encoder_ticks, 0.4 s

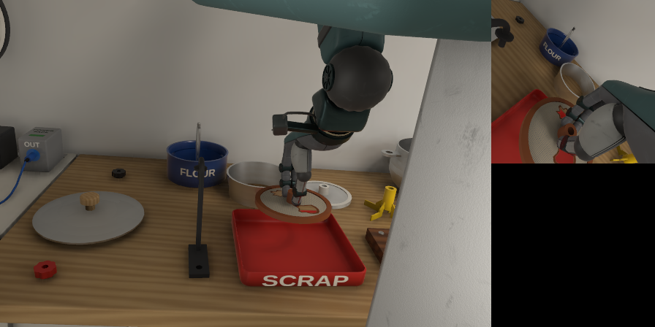R joints 11 77 144 -78 1, 311 -32 105, 1 1 -100, 98 -20 1, 13, tips 15 32 124, 24 59 125, 6 60 125. Torso joints 901. Camera -205 274 384, 86 -36 -37, -36 -93 9
2172,2920,3683,1163,2058,13,15,32,124,24,59,125,6,60,125,901

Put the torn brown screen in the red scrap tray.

2186,3002,3633,1133,2048,0,15,45,120,22,52,123,6,53,122,901
